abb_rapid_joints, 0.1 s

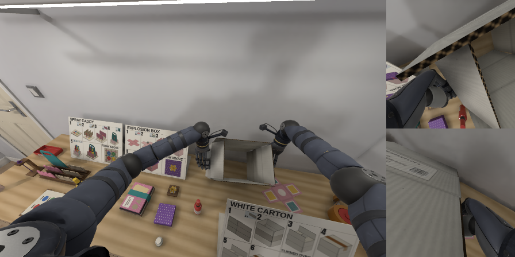R joints 76 19 -84 30 91 -87 15, 614 -226 998, -72 15 -68, 69 2 -73, 0, tips 13 50 121, 21 47 124, 5 51 125, -13 51 121, -28 53 110. L joints 55 20 -57 81 58 -96 68, 526 55 998, -56 -28 -78, -76 -19 62, 0, tips 12 -51 121, 21 -45 123, 4 -53 126, -12 -51 122, -28 -53 109. Torso joints 840. Base. Camera 133 23 1563, 75 21 -63, 27 -96 0
T_ROB_R: MoveAbsJ [75.8,18.9,-83.7,30.3,90.9,-87.0,15.1], vmax, fine, tool0;
T_ROB_R: g_MoveTo 0.0;
T_ROB_R: Set_thumb [13.4,50.5,120.9];
T_ROB_R: Set_index [21.3,47.2,124.2];
T_ROB_R: Set_middle [4.9,51.1,125.2];
T_ROB_R: Set_ring [-12.6,50.9,121.4];
T_ROB_R: Set_little [-28.0,52.8,109.6];
T_ROB_L: MoveAbsJ [54.7,19.8,-57.5,81.1,57.6,-95.9,67.6], vmax, fine, tool0;
T_ROB_L: g_MoveTo 0.0;
T_ROB_L: Set_thumb [12.5,-51.4,120.6];
T_ROB_L: Set_index [20.6,-44.5,122.9];
T_ROB_L: Set_middle [3.9,-52.8,125.8];
T_ROB_L: Set_ring [-12.3,-51.0,121.7];
T_ROB_L: Set_little [-27.6,-53.0,109.3];
Set_torso [840.5];
Set_base [0.0,0.0,0.0];

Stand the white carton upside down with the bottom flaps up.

T_ROB_R: MoveAbsJ [75.9,20.8,-83.7,34.6,91.0,-87.7,17.4], vmax, fine, tool0;
T_ROB_R: Set_thumb [19.4,76.5,105.0];
T_ROB_R: Set_index [19.3,30.5,115.6];
T_ROB_R: Set_middle [5.1,40.6,120.1];
T_ROB_R: Set_ring [-12.6,51.5,121.3];
T_ROB_L: MoveAbsJ [54.9,19.5,-57.2,81.8,58.5,-97.2,68.4], vmax, fine, tool0;
T_ROB_L: Set_thumb [18.9,-76.1,105.5];
T_ROB_L: Set_index [19.2,-31.2,115.9];
T_ROB_L: Set_middle [4.8,-41.1,119.8];
T_ROB_L: Set_ring [-12.3,-51.9,121.7];
T_ROB_L: Set_little [-27.5,-53.0,109.3];
Set_base [0.3,0.0,0.0];
